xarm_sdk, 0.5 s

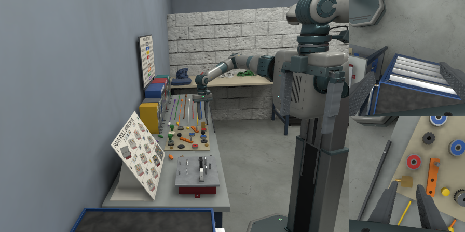R 331 -562 91, 0 1 -100, 99 -10 0, 38. L 510 490 449, 0 0 -100, 0 100 0, 128. Base. Camera 994 969 684, -27 -91 -33, -95 30 -5
right.set_servo_cartesian([330.8, -561.5, 90.6, -179.7, -0.4, 84.0])
right.set_gripper_position(251)
left.set_servo_cartesian([510.0, 489.8, 449.3, -180.0, -0.1, -180.0])
left.set_gripper_position(850)
base.move(0.0, 0.0, 0.0)

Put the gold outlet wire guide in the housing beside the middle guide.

right.set_servo_cartesian([330.4, -562.0, 89.7, -180.0, 0.0, 84.0])
left.set_servo_cartesian([509.8, 489.9, 449.3, -179.9, 0.0, -180.0])
base.move(0.1, 0.1, 0.0)
